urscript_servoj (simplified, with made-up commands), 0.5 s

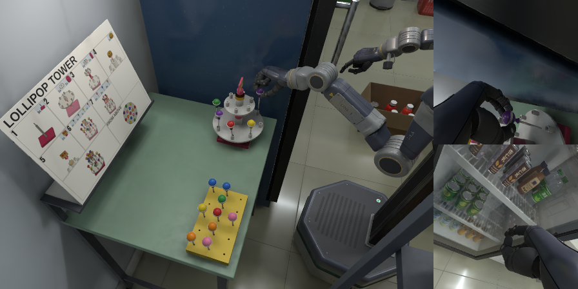R joints -30 -53 25 126 -5 -44 22, 261 -311 855, -2 -21 -98, 100 -7 0, 0, tips 33 78 95, 29 110 122, 6 40 64, -10 37 59, -22 38 55. L joints -28 8 12 104 -6 -52 -26, 542 96 964, 49 22 -84, -77 57 -30, 17, tips 15 -31 124, 24 -64 125, 7 -63 125, -10 -43 56, -22 -42 51. Torso joints 660. Base. Camera 303 864 1652, 30 -55 -78, -89 -46 -1
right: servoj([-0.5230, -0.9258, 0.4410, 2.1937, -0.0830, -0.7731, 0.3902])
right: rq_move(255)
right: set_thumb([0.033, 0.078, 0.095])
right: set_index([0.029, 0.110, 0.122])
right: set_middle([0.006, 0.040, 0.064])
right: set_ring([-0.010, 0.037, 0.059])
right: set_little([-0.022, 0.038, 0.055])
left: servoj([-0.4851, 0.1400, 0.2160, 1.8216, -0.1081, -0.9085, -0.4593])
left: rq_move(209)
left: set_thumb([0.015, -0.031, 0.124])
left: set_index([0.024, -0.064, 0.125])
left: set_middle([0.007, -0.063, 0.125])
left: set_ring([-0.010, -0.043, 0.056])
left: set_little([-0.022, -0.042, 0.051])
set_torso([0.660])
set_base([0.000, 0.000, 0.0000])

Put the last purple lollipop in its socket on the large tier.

right: set_index([0.028, 0.109, 0.122])
right: set_middle([0.006, 0.041, 0.064])
left: servoj([-0.4766, 0.0932, 0.2225, 1.8060, -0.0671, -0.8170, -0.4496])
left: rq_move(249)
left: set_thumb([0.016, -0.041, 0.121])
left: set_index([0.023, -0.059, 0.124])
left: set_middle([0.006, -0.058, 0.123])
left: set_ring([-0.011, -0.043, 0.056])
left: set_little([-0.021, -0.041, 0.052])
set_base([0.000, 0.000, 0.0006])
